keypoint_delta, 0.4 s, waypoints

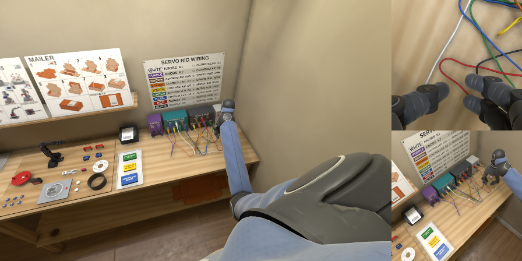R 170 846 778, -3 100 2, -57 -4 82, 19, tips 0 -21 176, 15 20 178, -15 20 178. Base. Head -34 45. Camera 944, 0 71 70, 100 0 0

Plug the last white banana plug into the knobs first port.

R597514470493499486520502507t500500500i500500500m500501500 B500500500 E501500
